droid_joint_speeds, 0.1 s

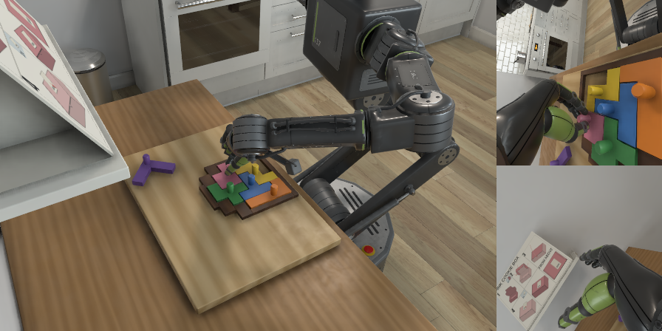R joints 129 25 -95 126 -148 80 14, 461 48 411, 60 80 6, 80 -59 -4, 96, tips 15 -12 123, 21 106 124, 4 106 125, -13 107 122, -28 104 102. L joints 109 65 -116 94 142 -69 -122, 453 261 57, 36 -27 -89, 60 80 0, 9, tips 15 -33 125, 24 -56 126, 6 -58 126, -10 -37 63, -21 -39 56. Torso joints 286. Camera 679 983 719, -26 -71 -66, -94 34 1

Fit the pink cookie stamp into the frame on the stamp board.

[0.00, 0.00, 0.00, 0.00, 0.00, 0.00, 0.00, 0.00, 0.000, 0.000, 0.000, 0.000, 0.000, 0.000, 0.000, 0.000, 0.000, 0.000, 0.000, 0.000, 0.000, 0.000, 0.000, 0.00, 0.00, 0.00, 0.00, 0.00, 0.00, 0.00, 1.00, 0.000, 0.040, 0.011, 0.006, -0.013, 0.004, 0.003, -0.019, 0.008, 0.000, 0.000, 0.000, 0.000, 0.000, 0.000, 0.000]
